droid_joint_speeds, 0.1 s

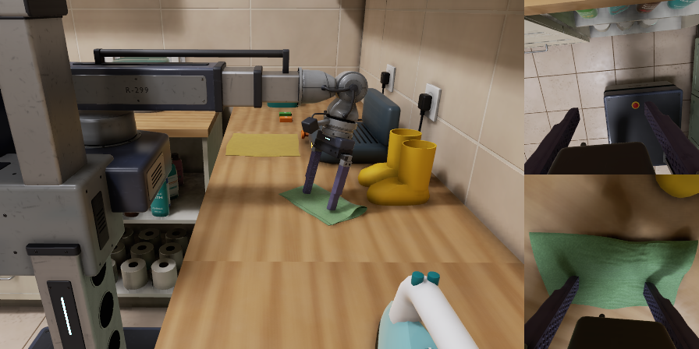R joints 91 56 56 -7 -102 -31, 14 -632 880, -12 22 -97, -87 -48 0, 80. L joints 0 2 18 0 -90 0, 469 170 873, 0 0 -100, 0 -100 0, 80. Torso joints 621. Camera -774 -515 1260, 92 1 -39, 1 -100 0

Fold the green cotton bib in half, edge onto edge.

[0.01, 0.006, 0.006, 0.00, -0.08, -0.02, 0.00, 0.00, 0.000, -0.001, 0.00, 0.00, 0.00, 0.00, 0.001]
